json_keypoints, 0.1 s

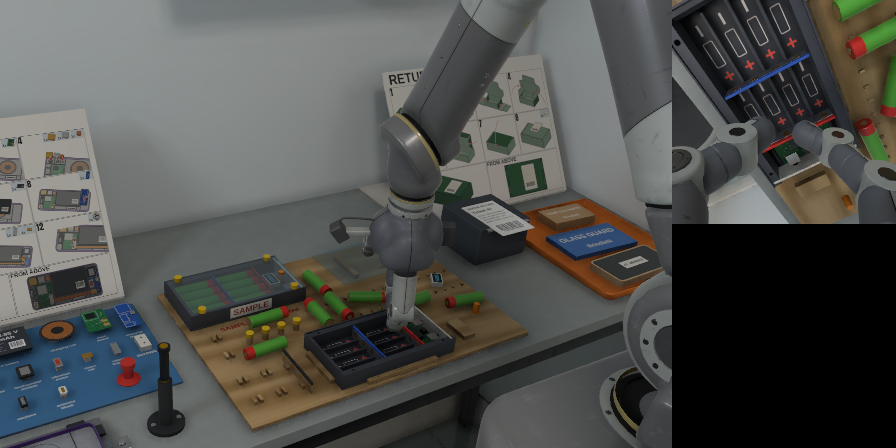R 502 10 82, 11 -7 -99, 88 -45 13, 13, tips 0 -19 176, 30 124 157, 0 17 178, -30 120 161. Camera -261 594 720, 75 -47 -47, -49 -87 7
{"arm": {"points": [489.1, 17.7, 201.2, 487.7, 17.2, 80.1, 516.5, 2.5, 84.3], "thumb": [0.0, -19.1, 175.6], "index": [30.3, 124.0, 157.2], "middle": [0.0, 16.8, 177.8], "ring": [-30.3, 119.5, 161.5]}}

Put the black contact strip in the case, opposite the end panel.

{"arm": {"points": [483.9, 39.9, 202.1, 483.5, 39.6, 80.9, 515.9, 36.4, 85.3], "thumb": [0.0, -19.3, 175.6], "middle": [0.0, 16.9, 177.8], "ring": [-30.3, 124.1, 157.0]}}
